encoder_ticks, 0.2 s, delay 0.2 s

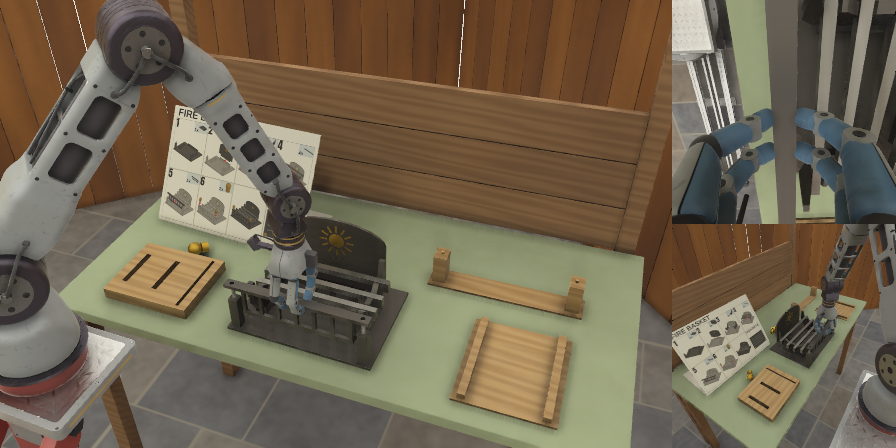R joints 43 35 120 0 25 -43, 560 -322 126, 0 0 -100, 100 -1 0, 15, tips 19 -15 145, 18 16 146, -18 16 146, -18 -15 146. Torso joints 519. Base. Camera -332 -814 1057, 74 33 -59, 38 -92 -4
2543,2447,3418,2052,2327,1559,15,19,-15,145,18,16,146,-18,16,146,-18,-15,146,519,0,0,2048

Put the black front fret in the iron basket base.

2543,2457,3421,2068,2309,1544,0,19,15,128,18,-28,117,-18,-25,117,-18,26,118,519,0,0,2048
